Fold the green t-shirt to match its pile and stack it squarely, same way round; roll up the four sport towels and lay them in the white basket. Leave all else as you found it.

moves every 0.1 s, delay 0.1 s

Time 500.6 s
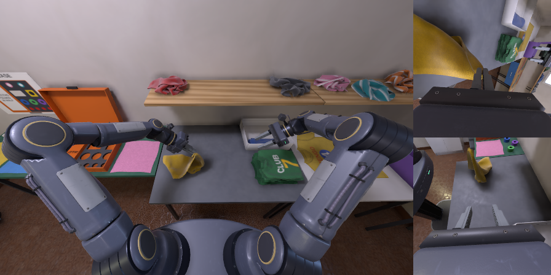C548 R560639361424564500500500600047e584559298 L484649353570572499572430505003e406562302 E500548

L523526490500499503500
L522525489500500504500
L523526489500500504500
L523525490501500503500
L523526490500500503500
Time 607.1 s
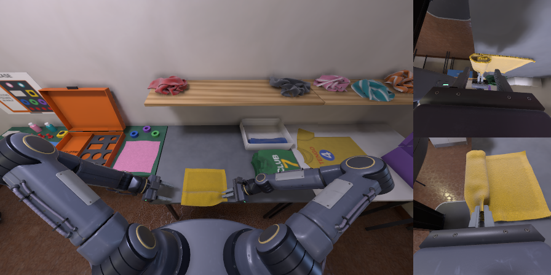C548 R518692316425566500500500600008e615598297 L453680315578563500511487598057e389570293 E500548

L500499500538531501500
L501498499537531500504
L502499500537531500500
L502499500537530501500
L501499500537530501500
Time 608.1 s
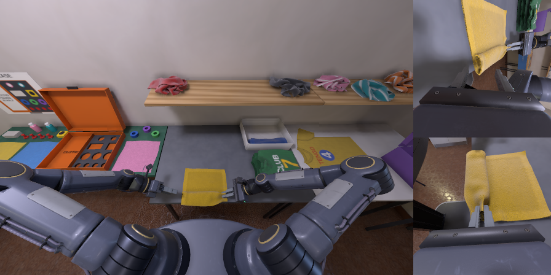C548 R518692316425566500500500600008e615598297 L455680315577564499558430459061e376581281 E500548

L510501500537530501500
L512501500536530500500
L514504500536531500500
L517506500535530501500
L517506500529524501500
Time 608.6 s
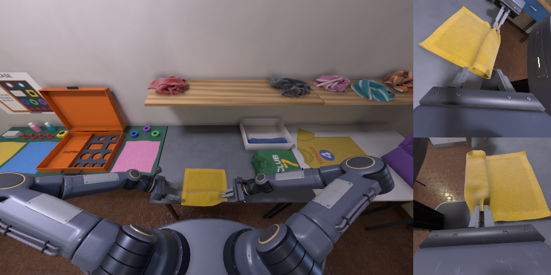C548 R518692316425566500500500600008e615598297 L461681316576564499521474406064e371589280 E500548

L516505500522518501500
L509503500511509501500
hold
hold
L501501498
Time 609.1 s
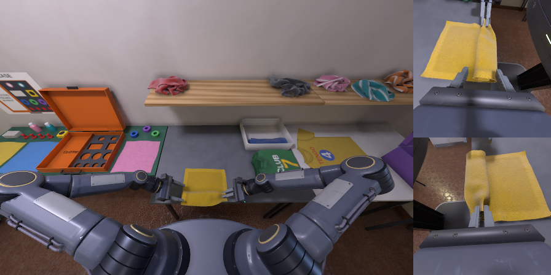C548 R518692316425566500500500600008e615598297 L466683316576566500499500400064e371595284 E500548

L504503497
L505506497
L505508497
L503509498
L501509498
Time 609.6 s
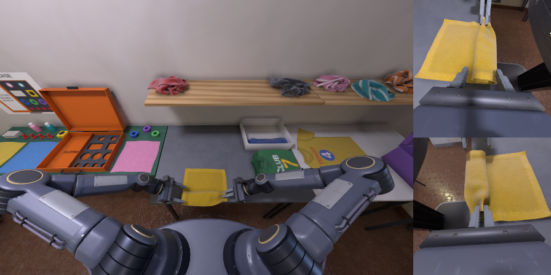C548 R518692316425566500500500600008e615598297 L468686315576565500500500400064e371597287 E500548

L500510499
L500511500
L500509500
L500506499
hold
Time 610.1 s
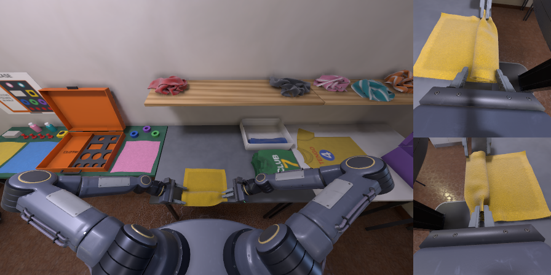C548 R518692316425566500500500600008e615598297 L468692315576565500500500400064e371602289 E500548

hold
hold
L500500500500499500488
L501500500500499500476
hold
hold
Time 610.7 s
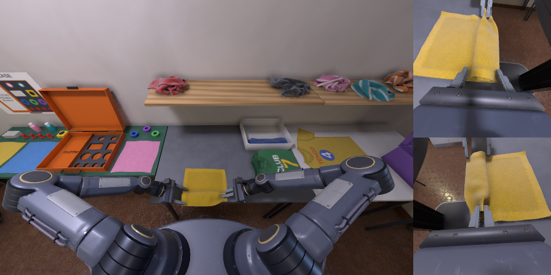C548 R518692316425566500500500600008e615598297 L468692315576565500501500400058e371602289 E500548

hold
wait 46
L500499499500500500490
L500499499500500500490
L500500499500500500490
hold
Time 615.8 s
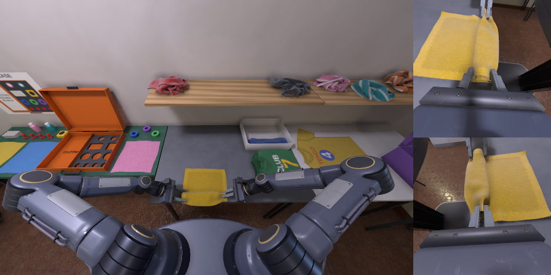C548 R518692316425566500500500600008e615598297 L468692315576565500501500400030e371602289 E500548

L500500500500500501497
hold
hold
hold
L500500499500500500490
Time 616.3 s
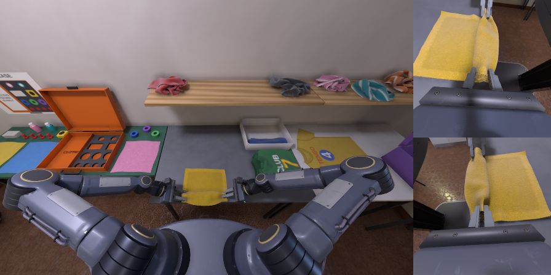C548 R518692316425566500500500600008e615598297 L468692315575566500501500400028e371602290 E500548

hold
L500500500500500500497
hold
L499500499501500500491
L499500499501500500491
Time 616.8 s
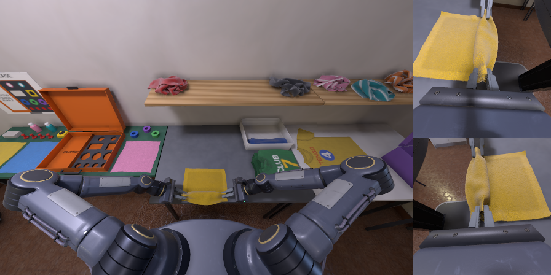C548 R518692316425566500500500600008e615598297 L469692315575566500500499400018e371602290 E500548

L500500499500500500494
L500501500500500500494
L500501500500500501494
L499500499500500501494
L499500499500500500495
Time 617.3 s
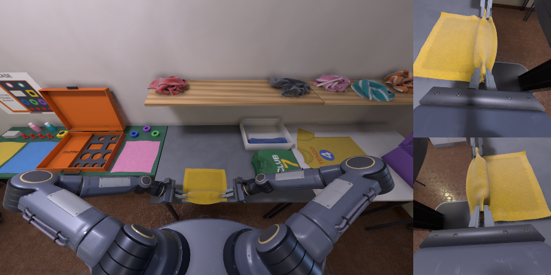C548 R518692316425566500500500600008e615598298 L469692315575566500500499400011e371602290 E500548

hold
hold
hold
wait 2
R501495500500500501500 L500495500501500500500
R500489500500500503500 L500488500501500498500
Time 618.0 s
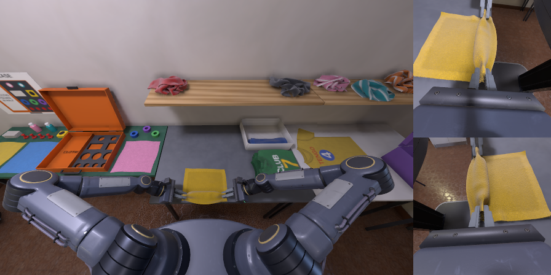C548 R518691316424565500500500600008e615598297 L468692315576565500500499400011e371602289 E500548

R500482501500500504500e503493491 L501480501501499496500
R499475501500499506500 L501475502501499494500
R498473502500499508500 L501473503500500493500
R498473504500500509500 L501473504500500491500
R499473505500500510500 L501473505500500490500
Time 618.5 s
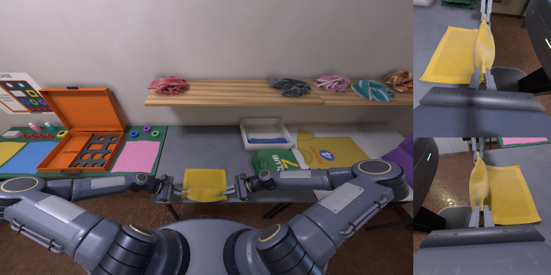C548 R517682317419559499499500600007e618595291 L469682316581559501501500400010e368600282 E500548

R499473505500500510500 L501473506501500489500
R499473507500500511500 L501473508501500489500
R499474508500500511500 L501473508500500489500
R499474508500501511500 L501473508500500489500
R498473507500501511500 L501473508501500489500
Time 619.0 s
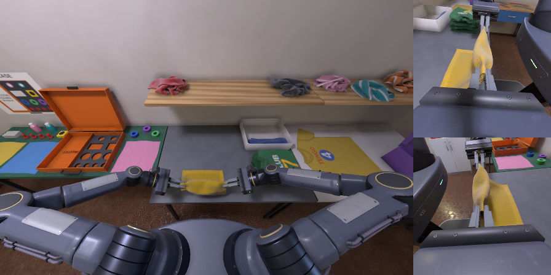C548 R517666321409541499499500600007e623599281 L469666321591541500501500400010e364607272 E500548

R498473507500500511500 L501473508501500489500
R498473508500500511500 L501472508500501489500
R499474508500500511500 L501473509500501489500
R499474508500500511500 L501475509500500489500
R499479506500501509500 L500479507500500491500
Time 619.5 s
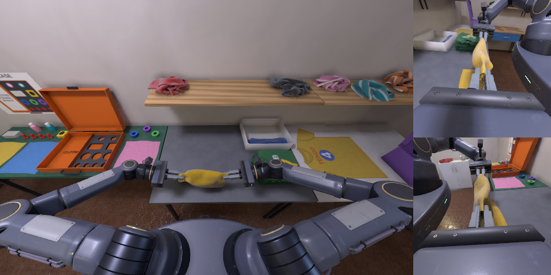C548 R516651326402521500500500600007e625605278 L470651326598522500500500400010e363614270 E500548

R499485504500501506500e501504499 L500485504500500494500
R500492502500500503500 L501492502
R500497500
R500499499 L500499499
hold
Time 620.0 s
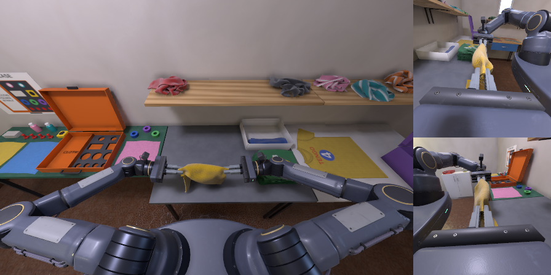C548 R516646328401514500500500600007e626606278 L470646328599515500500500400010e363616270 E500548

hold
hold
hold
hold
hold
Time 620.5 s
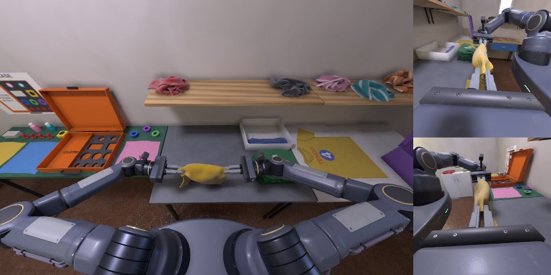C548 R516646328401514501500500600007e626605278 L470646328599515500500500400010e363616270 E500548

hold
hold
hold
hold
hold
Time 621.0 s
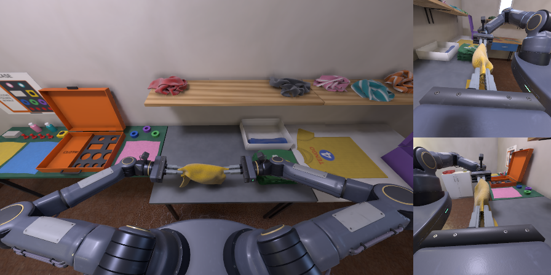C548 R516646328401514500500500600007e626605278 L470646328599515500500500400010e363616270 E500548

hold
hold
hold
hold
hold
